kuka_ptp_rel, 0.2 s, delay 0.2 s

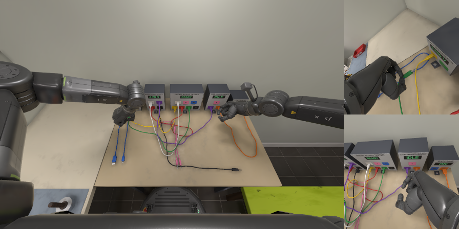R joints 109 68 -129 114 -95 29 -105, 438 -219 911, -16 65 -74, 92 -17 -34, 8, tips 17 31 106, 18 64 108, 7 44 74, -10 40 66, -22 39 60. L joints 97 32 -119 102 -103 94 -15, 446 228 863, 6 -7 -100, 4 -100 7, 0, tips 17 -37 107, 19 -51 109, 7 -45 63, -10 -43 56, -22 -41 51. Torso joints 300. Base. Head 0 50. Camera 86 -1 1384, 61 0 -79, 0 -100 0

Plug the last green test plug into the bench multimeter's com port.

R: GRIP(8.0)
L: PTP_REL {A1 -0.01, A2 -0.04, A3 -0.09, A4 0.35, A5 -0.56, A6 -0.28, A7 -0.35}
